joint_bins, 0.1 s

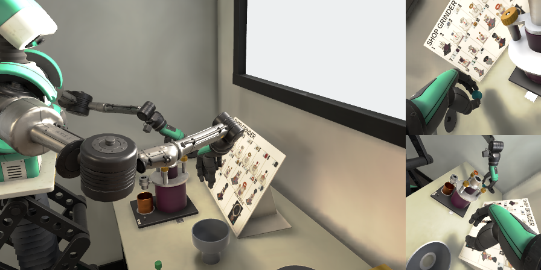R joints 70 57 -71 88 111 -72 -66, 483 -209 201, 0 0 -100, 0 100 0, 30, tips 15 24 124, 24 69 125, 6 70 125, -10 40 66, -22 39 59. L joints 40 50 -53 110 34 -61 28, 503 172 125, 7 12 -99, -92 40 -1, 16, tips 14 -30 124, 23 -62 125, 6 -61 126, -10 -43 56, -22 -42 51. Torso joints 315. Base. Camera 172 -972 651, 34 87 -35, 93 -37 -2

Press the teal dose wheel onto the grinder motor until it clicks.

128 128 128 128 128 128 128 78 128 128 128 128 128 128 128 128 128 128 128 128 128 128 128 130 126 128 140 127 118 131 4 128 128 128 128 128 128 128 128 128 128 128 128 128 128 128 128 128 128 128
